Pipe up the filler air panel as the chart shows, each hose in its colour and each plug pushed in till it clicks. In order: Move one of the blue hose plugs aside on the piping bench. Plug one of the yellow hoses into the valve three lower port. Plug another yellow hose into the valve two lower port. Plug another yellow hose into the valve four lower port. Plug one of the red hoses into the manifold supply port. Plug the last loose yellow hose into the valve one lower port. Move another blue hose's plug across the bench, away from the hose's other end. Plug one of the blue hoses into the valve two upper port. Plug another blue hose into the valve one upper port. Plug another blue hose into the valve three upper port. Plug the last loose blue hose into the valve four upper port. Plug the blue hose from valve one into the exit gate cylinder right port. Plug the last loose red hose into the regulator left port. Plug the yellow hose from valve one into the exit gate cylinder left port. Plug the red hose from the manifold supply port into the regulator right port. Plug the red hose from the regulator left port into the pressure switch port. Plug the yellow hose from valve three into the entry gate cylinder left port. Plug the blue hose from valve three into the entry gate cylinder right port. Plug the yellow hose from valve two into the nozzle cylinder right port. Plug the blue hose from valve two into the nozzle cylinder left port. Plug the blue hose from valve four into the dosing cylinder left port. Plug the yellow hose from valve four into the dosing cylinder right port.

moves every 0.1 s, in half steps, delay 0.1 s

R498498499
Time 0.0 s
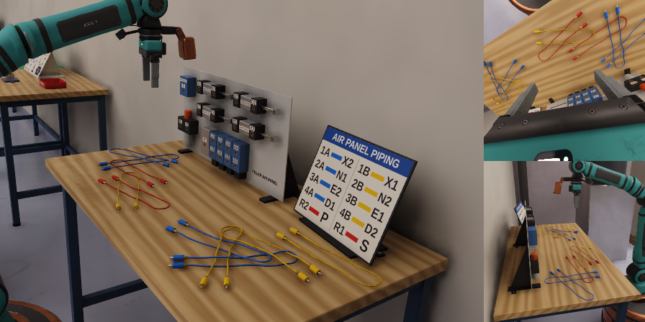C519 R433565619500600500462500592110

E501510
E503535
E507569
E510598
E511612
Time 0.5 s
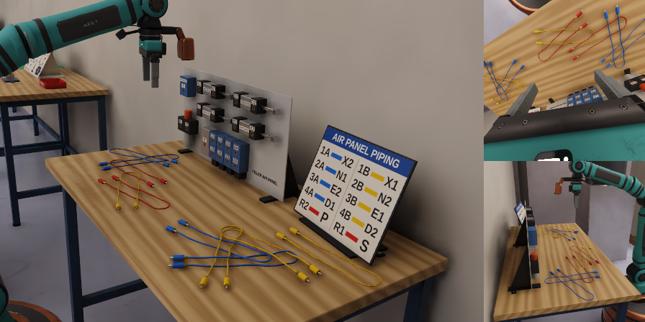C519 R433565619500600500462500592110

E511606
E508581
hold
hold
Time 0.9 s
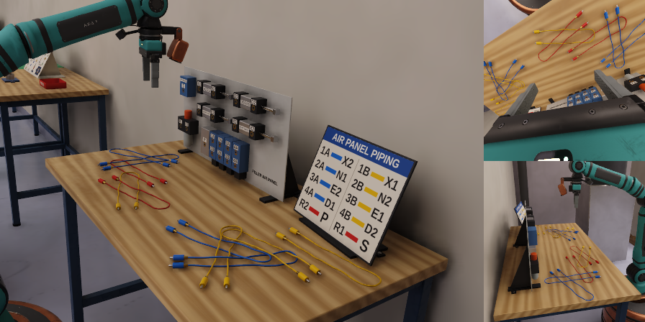C519 R433565619500600500462500592110

hold
hold
hold
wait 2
B501498500
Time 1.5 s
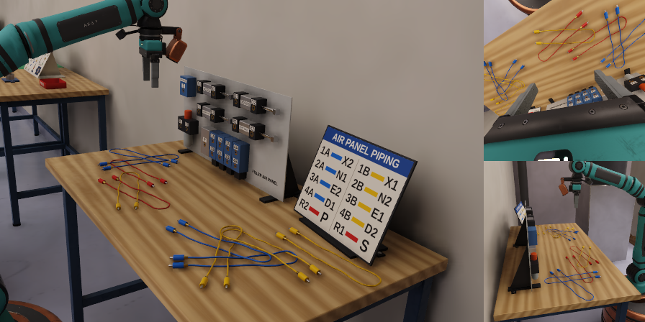C519 R433565619500600500462500592110

B503490500
B506479500
B509467500
B511457500
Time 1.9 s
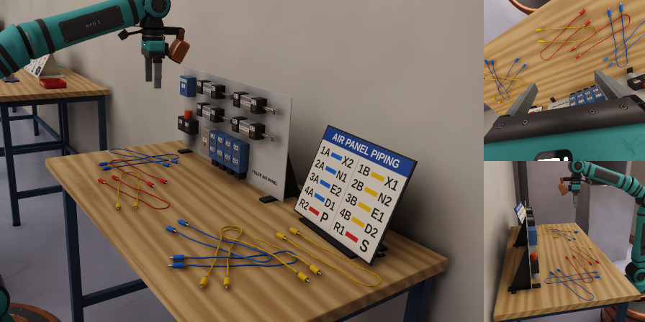C519 R436565615500600500462500592110

B514448501
B516441501
B517436500
B517435500
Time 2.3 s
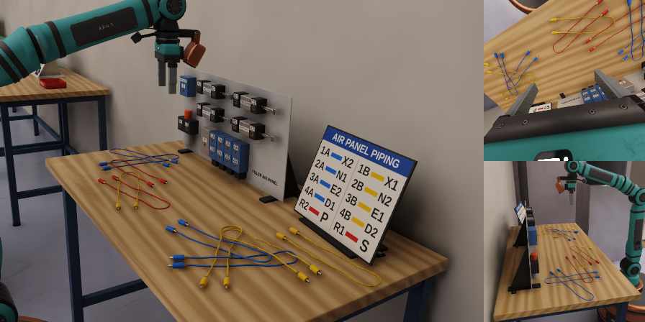C519 R451565597500600500462500592110

B518436500
B517438500
B515443500
B513451500
